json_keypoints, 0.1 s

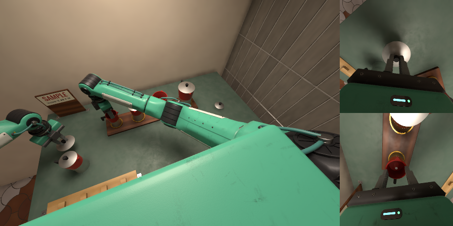R 622 137 127, 0 1 -100, -95 -31 0, 48. L 556 388 95, 0 -1 -100, 76 -65 1, 16. Base. Camera 121 -23 718, 53 -21 -82, -36 -93 0
{"right": {"points": [622.4, 136.8, 246.9, 654.3, 147.8, 126.8, 589.4, 127.0, 127.0]}, "left": {"points": [555.6, 388.6, 214.6, 569.7, 375.9, 94.8, 542.4, 399.3, 94.5]}, "base": [0.0, 0.0, 0.000]}

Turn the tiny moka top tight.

{"right": {"points": [623.1, 134.2, 240.8, 656.7, 134.1, 120.7, 588.7, 135.5, 120.9]}, "left": {"points": [556.2, 388.5, 214.6, 566.8, 378.8, 94.7, 546.4, 396.3, 94.5]}, "base": [0.1, 0.0, 0.000]}
